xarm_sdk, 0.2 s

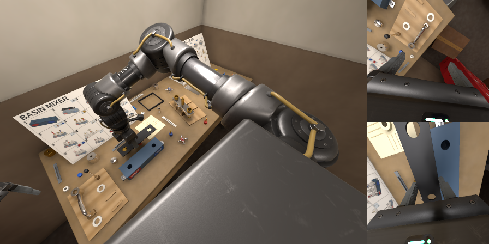R 492 -43 105, 0 0 -100, -99 -15 0, 53. L 401 301 232, 0 0 -100, -58 81 0, 110. Base. Camera 107 -47 643, 47 -40 -79, -65 -76 0
right.set_servo_cartesian([492.2, -42.8, 104.9, 179.9, -0.3, -81.4])
right.set_gripper_position(408)
left.set_servo_cartesian([400.6, 300.9, 231.6, -179.8, 0.1, -144.6])
left.set_gripper_position(850)
base.move(0.0, 0.0, 0.0)

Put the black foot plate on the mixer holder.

right.set_servo_cartesian([492.1, -43.0, 94.2, 179.9, -0.3, -81.1])
right.set_gripper_position(330)
left.set_servo_cartesian([400.6, 299.8, 231.9, -179.9, 0.1, -144.6])
base.move(0.1, 0.0, 0.0)
